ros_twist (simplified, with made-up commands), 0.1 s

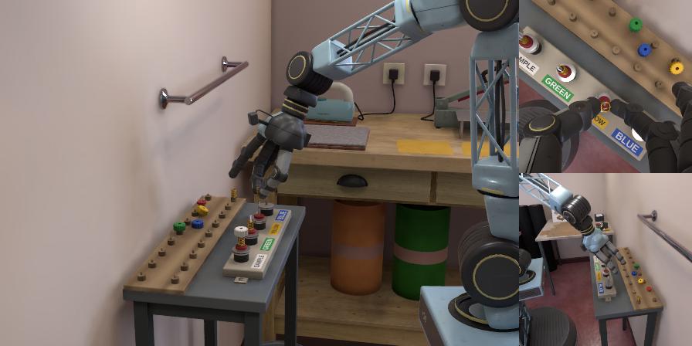R 517 -268 112, 39 15 -91, 42 -91 3, 9, tips 0 -18 176, 30 95 177, 0 15 178, -30 95 176. Camera 495 1294 607, 2 -96 -28, -100 -2 0

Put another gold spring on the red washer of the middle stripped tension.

twist: {linear: {x: -0.001, y: 0.001, z: -0.019}, angular: {x: 0.00, y: 0.00, z: 0.00}}
gripper: {position: 0.000}
thumb: {thumb_x: 0.000, thumb_y: 0.000, thumb_z: 0.000}
index: {index_x: 0.000, index_y: 0.000, index_z: 0.000}
middle: {middle_x: 0.000, middle_y: 0.000, middle_z: 0.000}
ring: {ring_x: 0.000, ring_y: 0.000, ring_z: 0.000}
